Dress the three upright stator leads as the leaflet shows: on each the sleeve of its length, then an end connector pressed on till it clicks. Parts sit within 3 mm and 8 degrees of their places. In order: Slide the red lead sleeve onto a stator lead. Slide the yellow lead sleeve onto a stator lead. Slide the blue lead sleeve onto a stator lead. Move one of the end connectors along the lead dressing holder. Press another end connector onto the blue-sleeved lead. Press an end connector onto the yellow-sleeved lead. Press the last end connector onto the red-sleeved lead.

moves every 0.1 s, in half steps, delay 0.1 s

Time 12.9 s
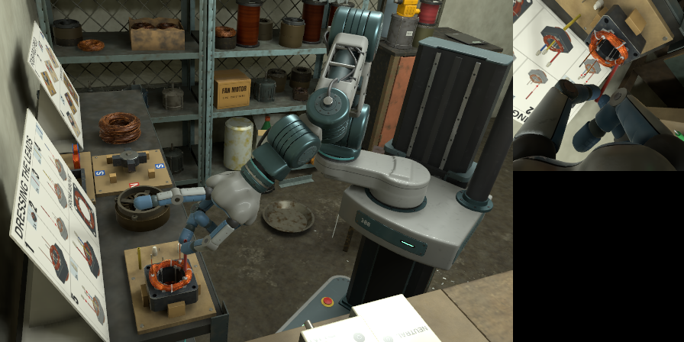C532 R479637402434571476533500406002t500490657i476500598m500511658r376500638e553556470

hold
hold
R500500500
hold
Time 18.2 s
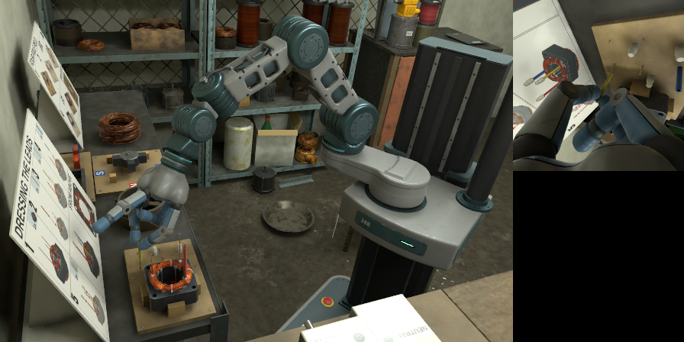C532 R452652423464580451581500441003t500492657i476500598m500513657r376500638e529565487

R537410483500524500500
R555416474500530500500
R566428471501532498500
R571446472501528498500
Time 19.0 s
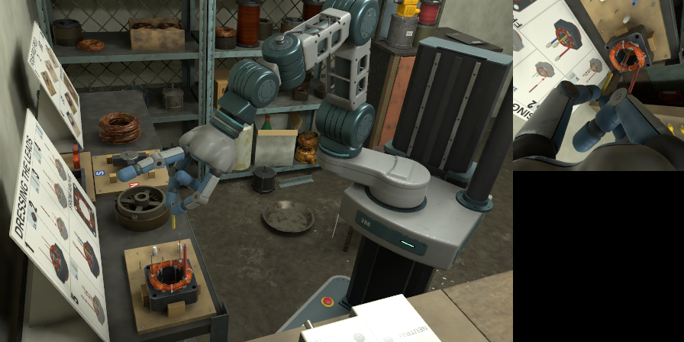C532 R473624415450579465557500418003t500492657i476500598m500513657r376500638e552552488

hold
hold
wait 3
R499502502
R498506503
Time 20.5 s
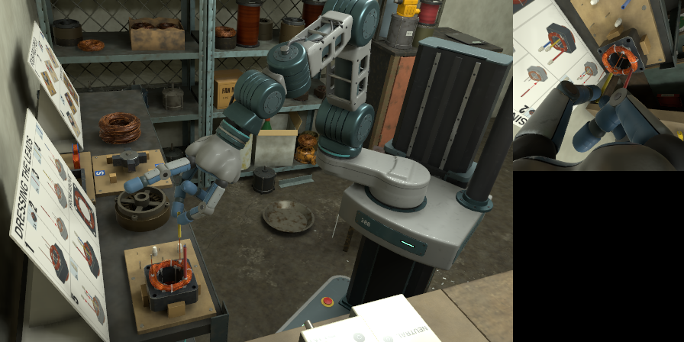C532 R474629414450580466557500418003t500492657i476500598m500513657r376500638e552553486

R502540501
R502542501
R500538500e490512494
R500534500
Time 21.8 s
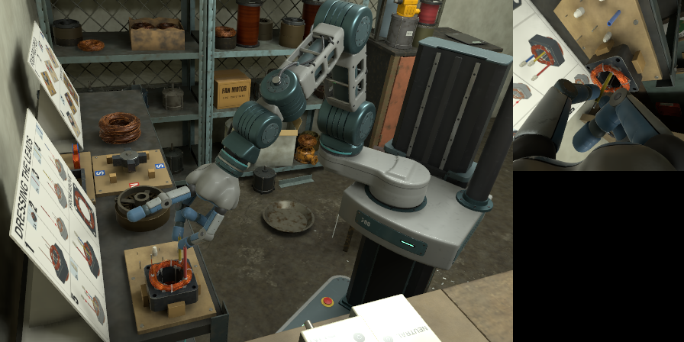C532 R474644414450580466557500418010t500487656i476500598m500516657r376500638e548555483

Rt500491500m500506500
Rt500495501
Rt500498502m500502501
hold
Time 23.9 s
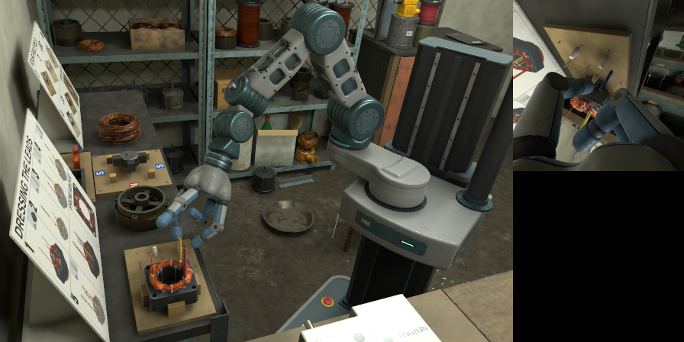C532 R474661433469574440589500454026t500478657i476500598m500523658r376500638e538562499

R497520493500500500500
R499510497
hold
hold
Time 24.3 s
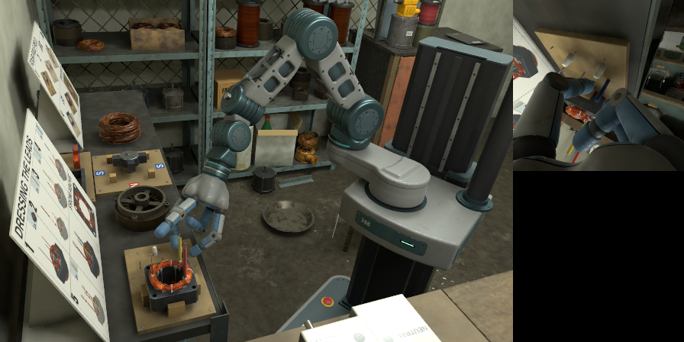C532 R474665432469574440589500454026t500478657i476500598m500523658r376500638e534564497

hold
Rt500510500m500493500
Rt500511501
Rt500511500m500493500
Rm500494500
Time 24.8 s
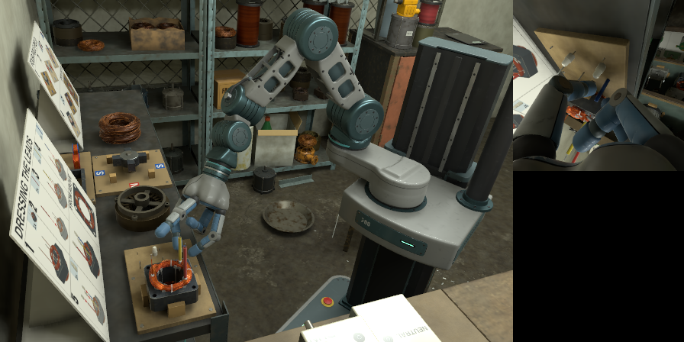C532 R474665432469574440589500454018t500483658i476500598m500519658r376500638e534564497

hold
Rm500497500
Rm500496499
Rt500501499m500495498
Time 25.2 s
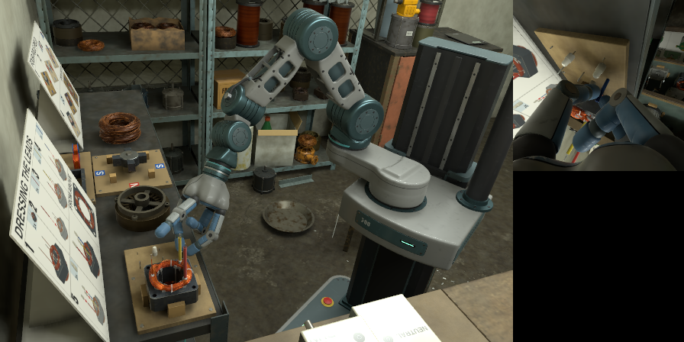C532 R474665432469574440589500454004t500490658i476500598m500513658r376500638e534564497

Rm500494498
Rt500502498
Rm500495497
Rt500504498
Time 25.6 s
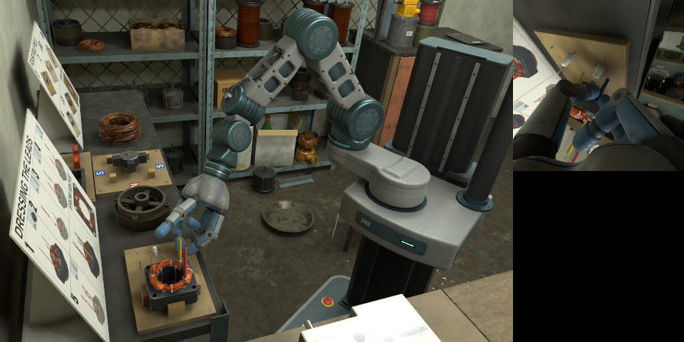C532 R474665432469574440589500454003t500489658i476500598m500511658r376500638e534564497

R500496500
R500480500
R500458500
R501436498500504500500
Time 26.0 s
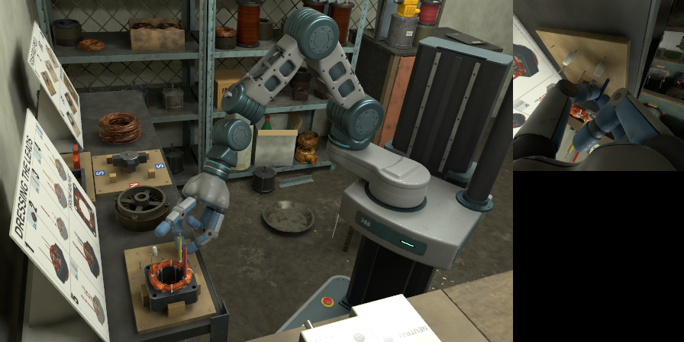C532 R474664432469574440589500454002t500490657i476500598m500511657r376500638e535563497

R499422494500512500500
R496424481500522500500
R491434470500530500500
R489448462501534498500
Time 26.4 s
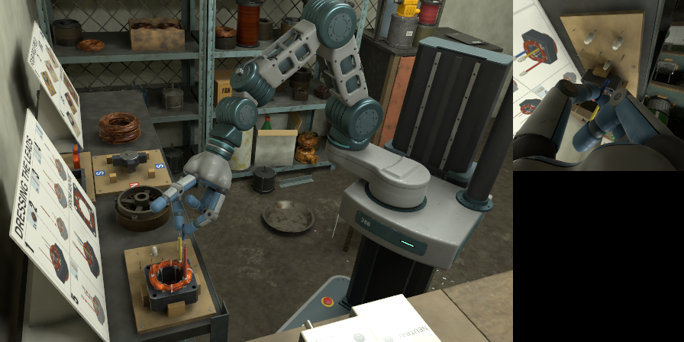C532 R473648430463573443584500446002t500490657i476500598m500511657r376500638e544557498

R489458457501536498500
R484464454502536501500e514496464
R484468451502536501500e505502458
R485472450502538501500
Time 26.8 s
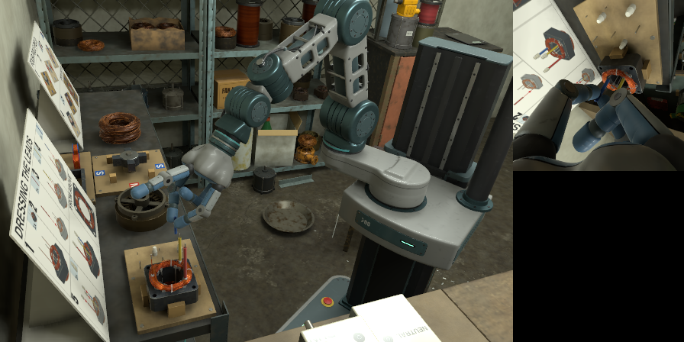C532 R470638422451574454567499426002t500490657i476500598m500511657r376500638e550554492

R484476444502538501500
R481482438502534501500
R479488437502532501500
R483500449501522503500
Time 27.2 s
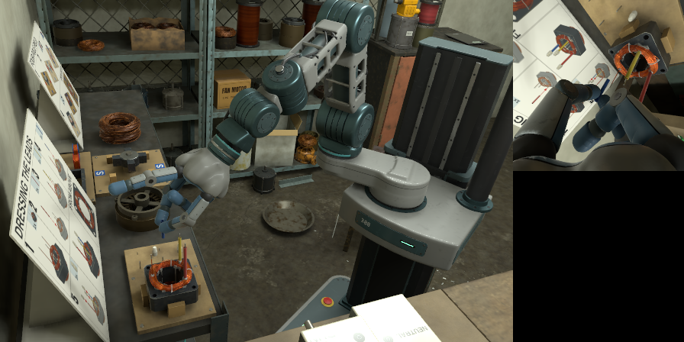C532 R466633411440574469546500411002t500490657i476500598m500511657r376500638e548555480

R488510464501512503500
R494510484
hold
hold
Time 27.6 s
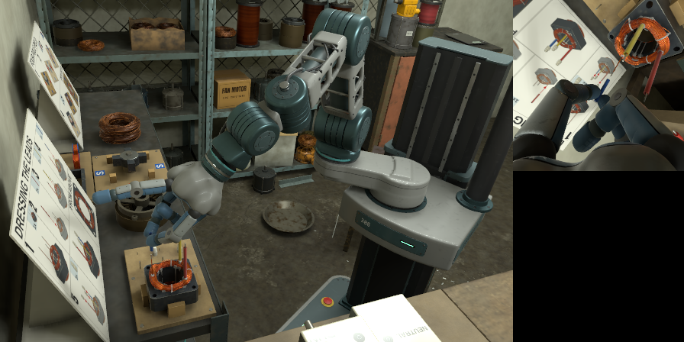C532 R463634403437574476535500406002t500490657i476500598m500511657r376500638e545557469

R500500500
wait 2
R500502500
R502504501
R502506501
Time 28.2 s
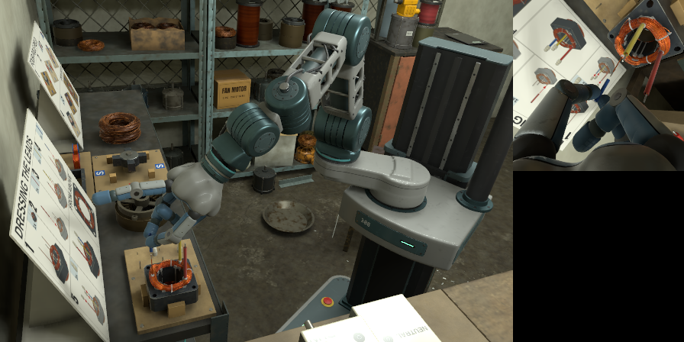C532 R463634403437574476535500406002t500490657i476500598m500511657r376500638e545558469

R500508500
R500510500
R500512500
R500514500
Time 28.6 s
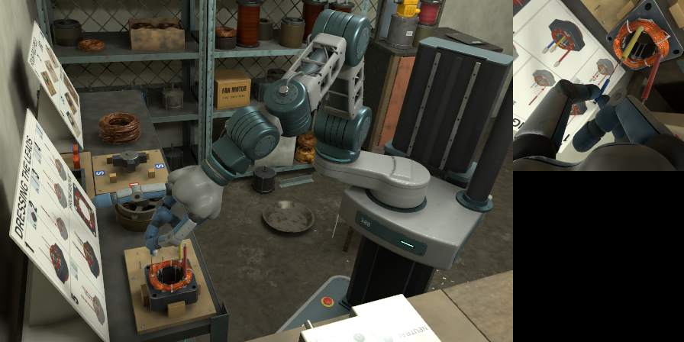C532 R464635403437574476535500406002t500490657i476500598m500511657r376500638e545558469

R498520499
R498528499
R498534499
R498536499
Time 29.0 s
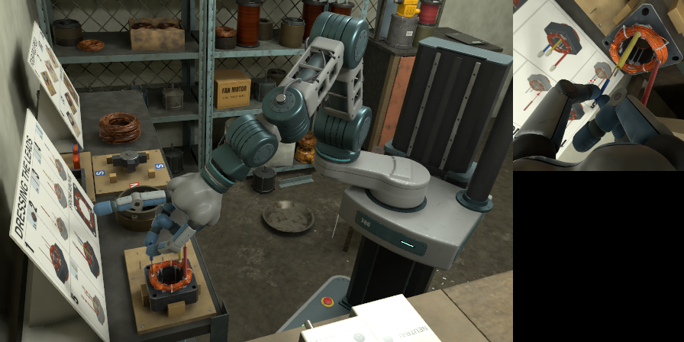C532 R463640403437574476535500406002t500490657i476500598m500511657r376500638e544559467

R500534500
R500526500
R500518500
R500510500
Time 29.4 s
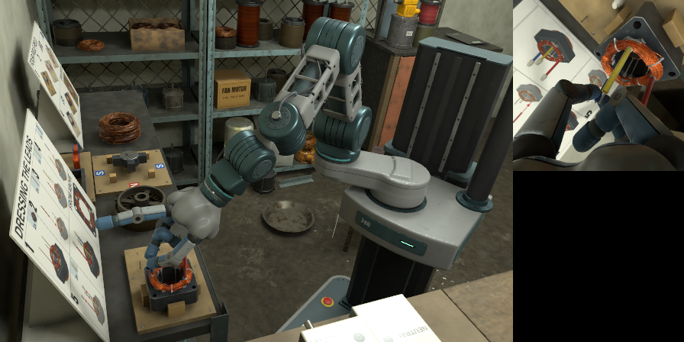C532 R463647403437574476535500406002t500490657i476500598m500511657r376500638e542561464

hold
hold
Rt500492500m500507500
Rt500490499
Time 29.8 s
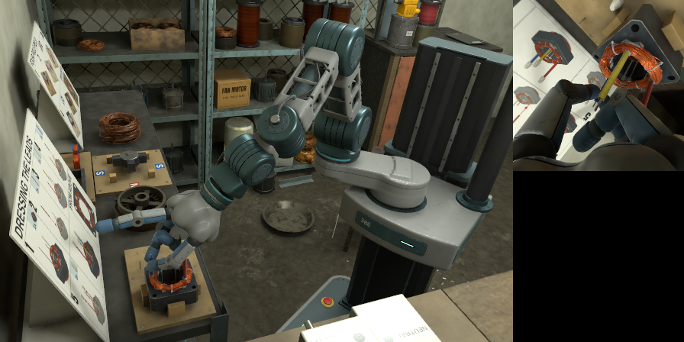C532 R463648403437574476535500406002t500490657i476500598m500511657r376500638e542561464

Rt500490498m500507500
Rt500495500m500505500
Rt500500501m500501500
Rt500502502
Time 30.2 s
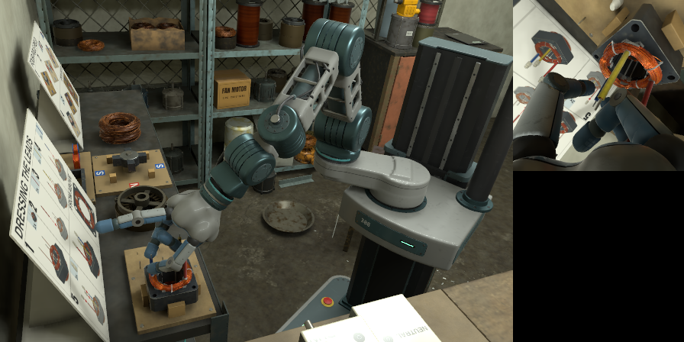C532 R463648403437574476535500407020t500480656i476500598m500518657r376500638e542561464

hold
hold
Rt500501500
Rm500500501
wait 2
R500480500
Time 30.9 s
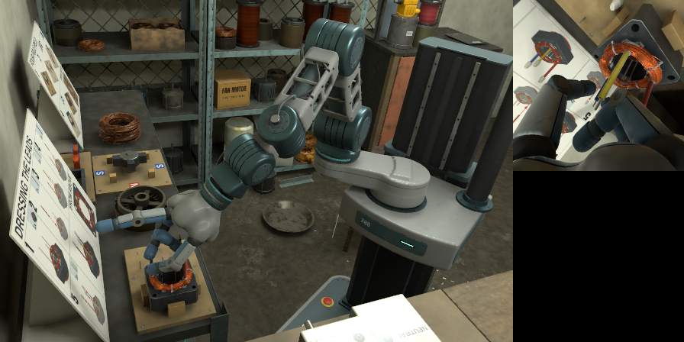C532 R463648403437574476535500407018t500482658i476500598m500518658r376500638e542561464

R501462503500498500500
R504458517501488498500
R505462529505478496500
R504470538508472495500
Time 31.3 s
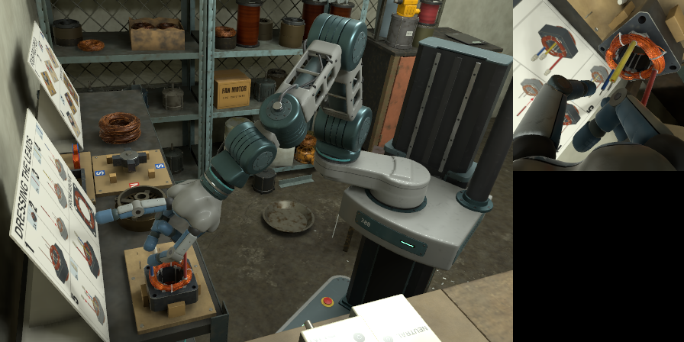C532 R464642404438574474539500408018t500482658i476500598m500518658r376500638e544559468

R504480538509466494500
R502488537507464493500
R502492537507464493500
R503498535507464493500
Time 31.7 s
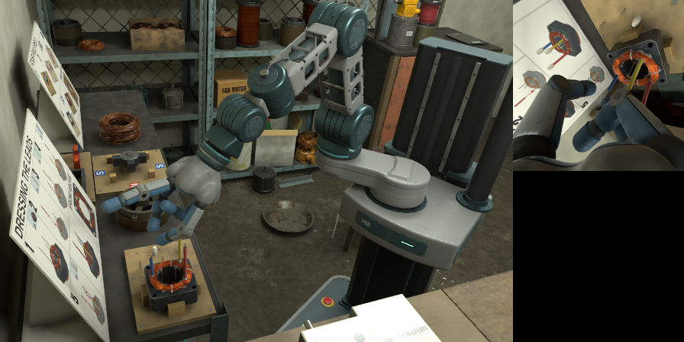C532 R465637412448578465560504420018t500482658i476500598m500518658r376500638e545556480

R504502534508464495500
R503508533508464495500
R503514528507464493500
R501520524507464493500
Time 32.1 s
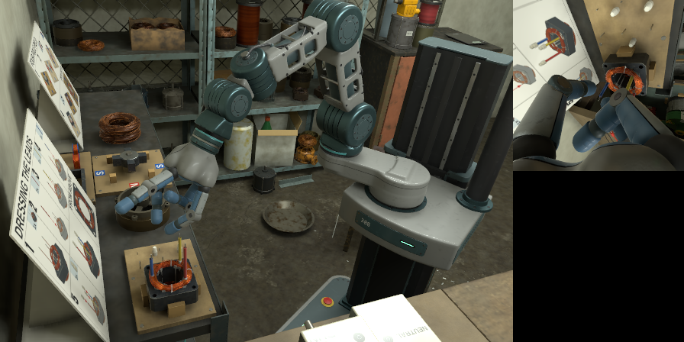C532 R466638419461582458579506439018t500482658i476500598m500518658r376500638e543556487

R500524522507466493500e470520514
R501526520508466495500
R502528516508464495500
R500532512507464493500
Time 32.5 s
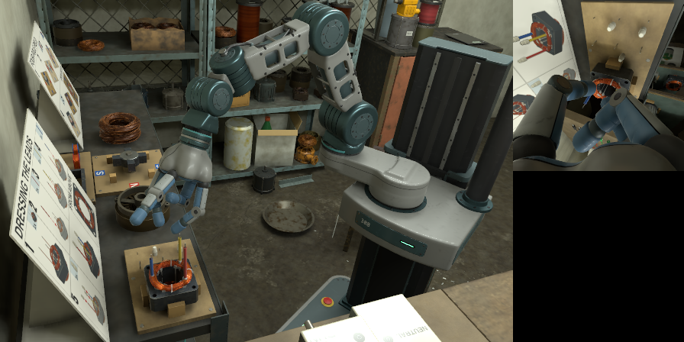C532 R467642423475586455591505459018t500482658i476500598m500518658r376500638e537560490

R499536509507464493500
R499538509508466495500
R498540506508466495500
R499544502508470495500
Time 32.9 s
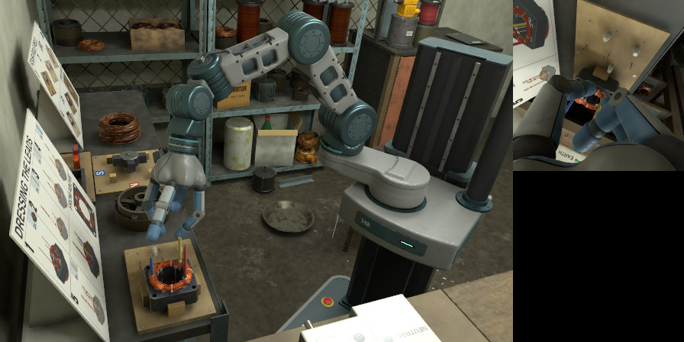C532 R467650426492589456599503488017t500482658i476500598m500518658r376500638e528565489

R500544500505476496500
R500526500502486497500
hold
hold
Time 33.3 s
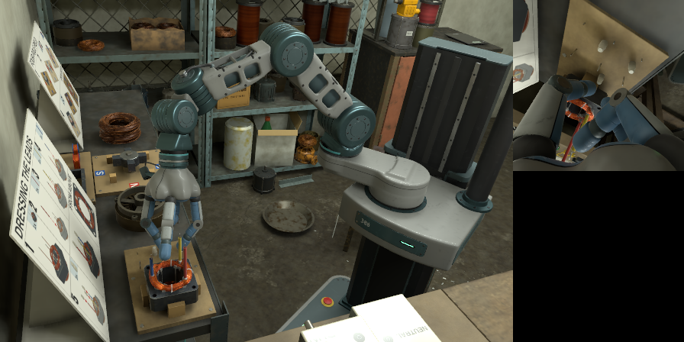C532 R467658426503591459600500507017t500482658i476500598m500518658r376500638e520571486

R500500500
R500502500
R501512491
R502522482
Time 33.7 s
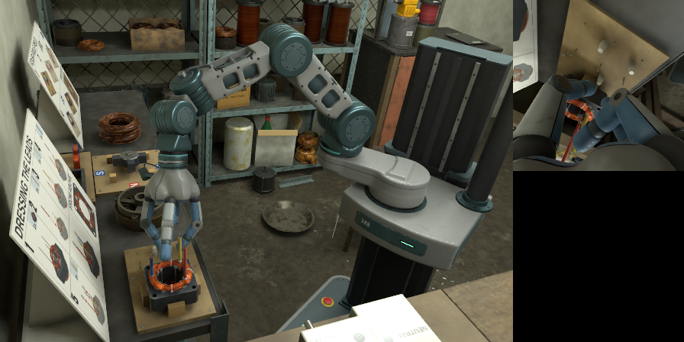C532 R467659426503591459600500507017t500482658i476500598m500518658r376500638e520571486

R501532479
R501538487
R502534494
R501524498
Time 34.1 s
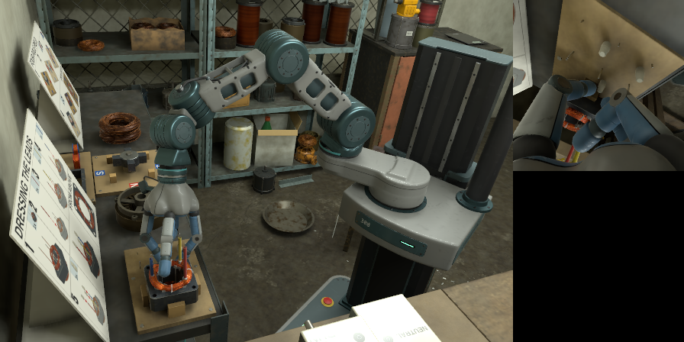C532 R468666423503591459600499507017t500482658i476500598m500518658r376500638e518574483

R500512500
R500504500
hold
hold
Rt500506500m500493500
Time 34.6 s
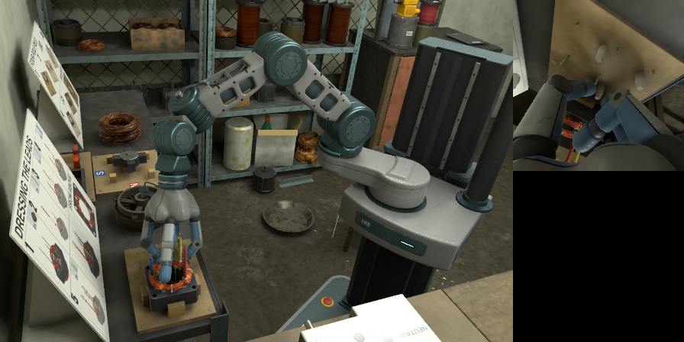C532 R468669423503591459600499507017t500482658i476500598m500518658r376500638e517575482

hold
hold
hold
Rt500503499m500497498
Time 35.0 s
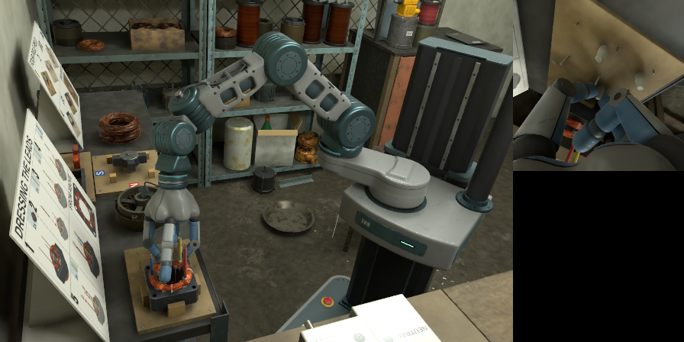C532 R468668423503591459600500507007t500487658i476500598m500513658r376500638e517575482

Rt500504499m500496497
Rt500505499m500495497
Rm500494497
Rt500504498m500493497
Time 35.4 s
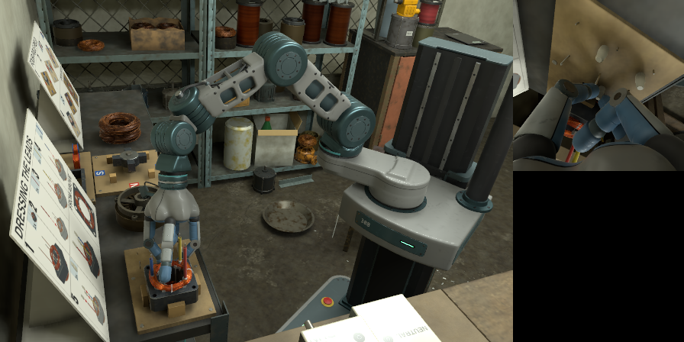C532 R468668423503591459600500507006t500489658i476500598m500513658r376500638e517575482

Rt500504497m500492496
hold
hold
R500486500
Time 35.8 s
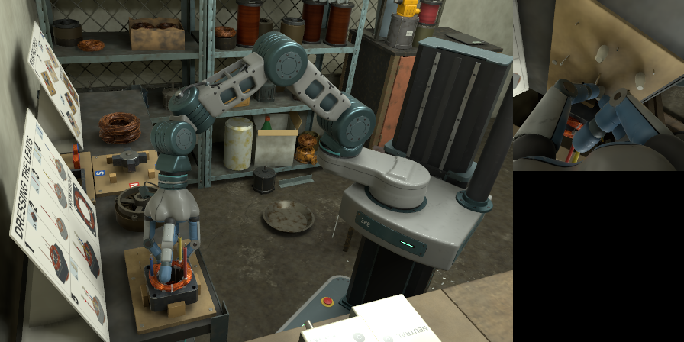C532 R468668423503591459600500507005t500489657i476500598m500513658r376500638e517575482

R498470499
R497462501502502501500
R494462501
R478470508500506500500
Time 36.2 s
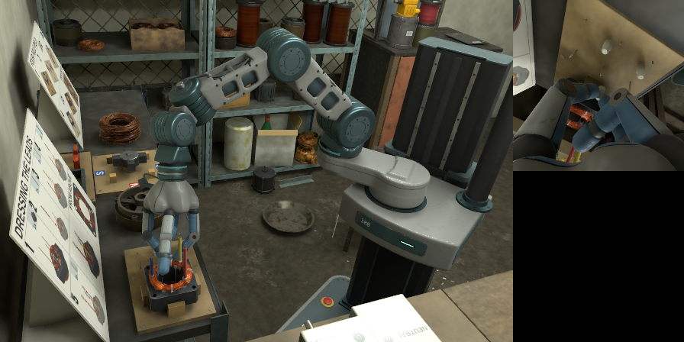C532 R467662423502591459600500506005t500489657i476500598m500513657r376500638e519573483

R461482513498510499500
R446494517500514500500
R441504517500516500500
R443512518500516500500
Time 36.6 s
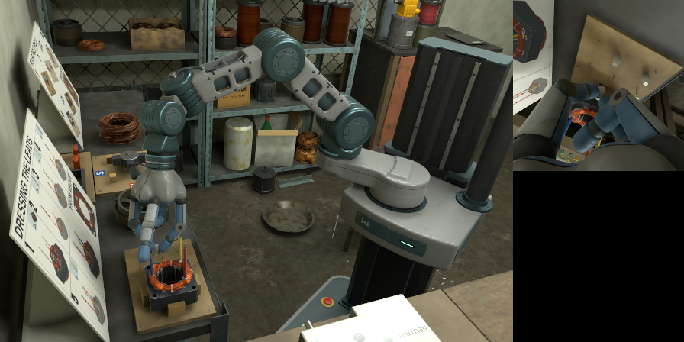C532 R458659425499591459600500498005t500489657i476500598m500513657r376500638e516573483

R446522517500516500500
R458532513500514500500
R471538508500510500500
R485532505499506502500e491520503
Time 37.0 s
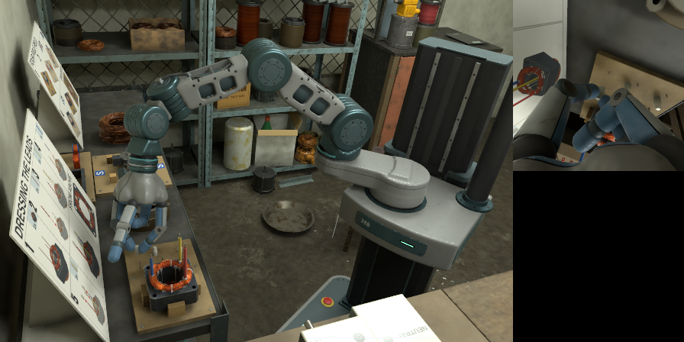C532 R448664429496591460599499487005t500489657i476500598m500513657r376500638e510579483

R496522502e497512505
R499508502e501504503
hold
hold
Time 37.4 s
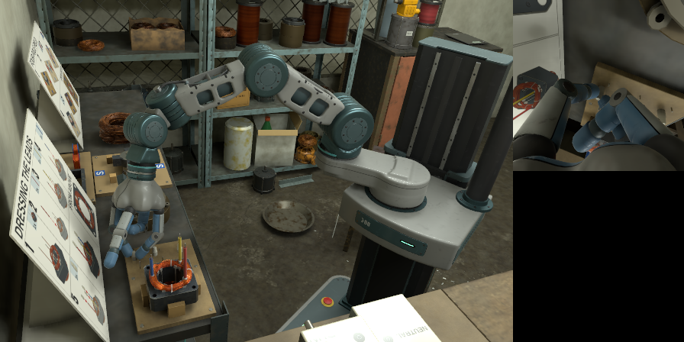C532 R446668429494591459599500485005t500489657i476500598m500513657r376500638e509582483

hold
Rt500489500i501500509m500507500r506500505
Rt500490498i503500511r515500512
Rt500490498i503500511m500507500r515500512
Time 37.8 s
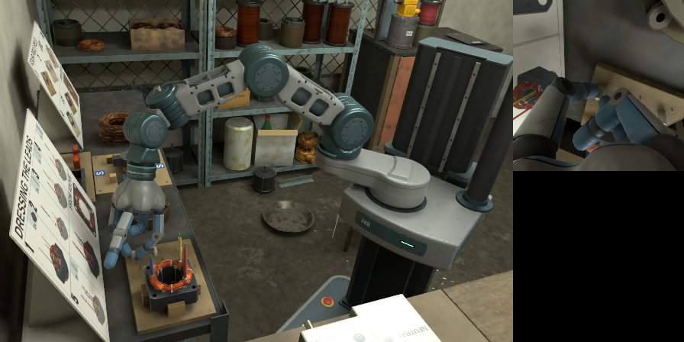C532 R446668429494591459599500485012t500484657i477500602m500515657r379500640e509582483

Rt500494500i502500509m500507500r516500510
Rt500498501i501500507m500504500r517500509
Rt500501502i501500507r517500509
Ri501500506r518500507
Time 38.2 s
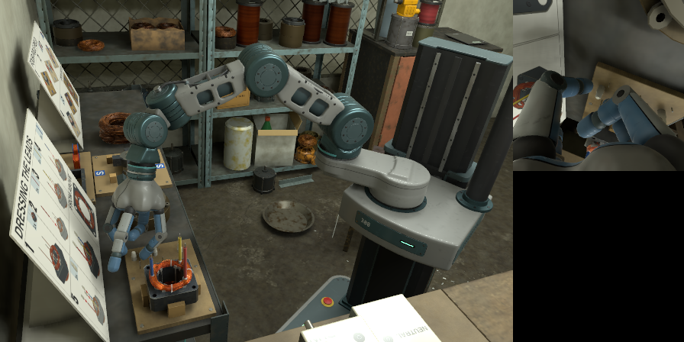C532 R446668429494591459599500485027t500476657i479500613m500522657r400500654e509582483

Ri501500506r518500506
Ri501500506r518500505
Rr518500504
Rr519500503
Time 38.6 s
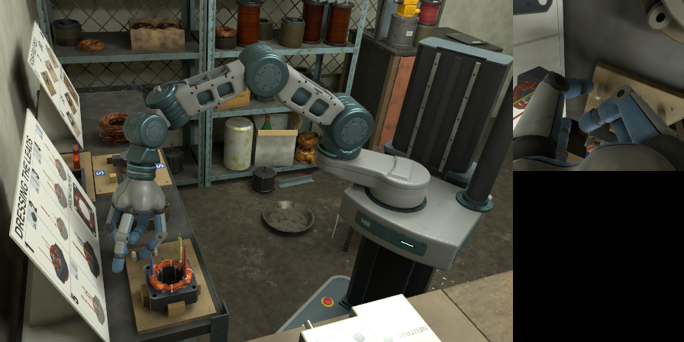C532 R446668429494591459599500485026t500478658i480500621m500522657r421500662e509582483

Rr519500502
R500498500i500500501r519500501
R500482500r519500500
R502464501503502499500r518500499
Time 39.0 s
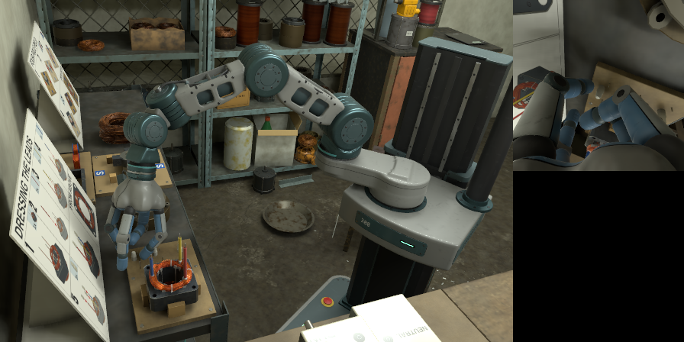C532 R446668429494591459599500485026t500478658i481500623m500522657r444500664e509582483

R504462500504512498500r518500498
R507472500506522494500r514500497
R509484501507526493500r510500497
R509490501510530492500r507500497
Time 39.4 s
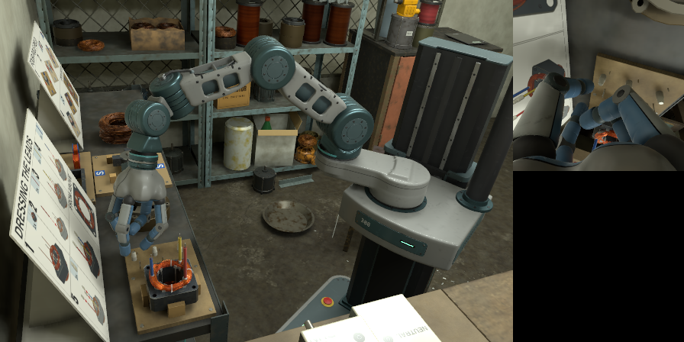C532 R447661430492593463597498474026t500478658i481500623m500522657r464500662e512578483

R509490501510532492500r507500497
R509490501510532492500r506500497
R508494503511532490500
R506494502510532492500
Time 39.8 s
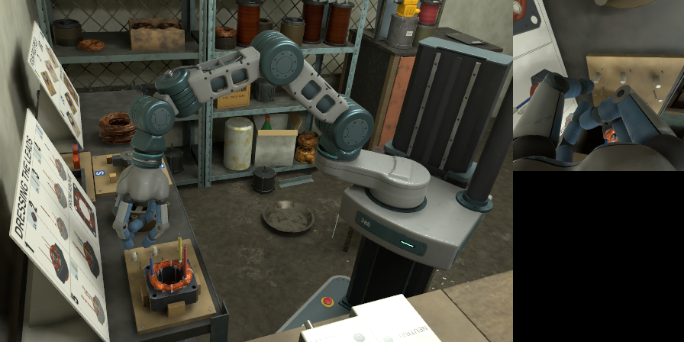C532 R449659430490595471588495452026t500478658i481500623m500522657r472500659e515574480

R507494500510532492500
R508494503510532492500
R509496501511532490500
R506496502510532492500
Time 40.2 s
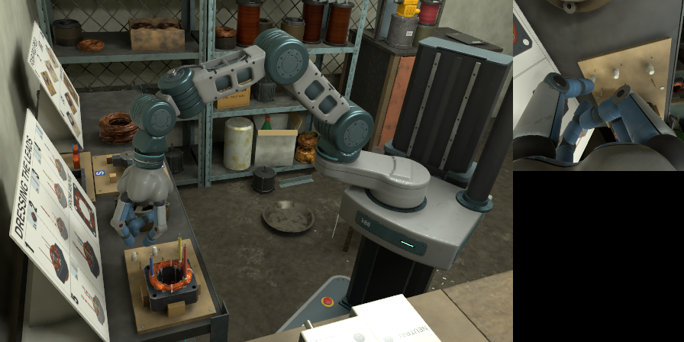C532 R451658431490598481573494432026t500478658i481500623m500522657r473500658e517572476

R506494502510532492500
R508496503510532492500
R509496501510532492500
R511496502510532492500
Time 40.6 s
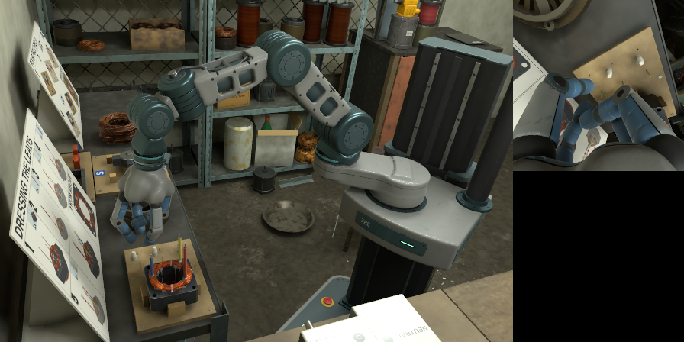C532 R452657432493599489554495416026t500478658i481500623m500522657r473500658e517571472

R509496504510532492500
R509498504508530491500
R512502503508528491500
R516504505507522493500
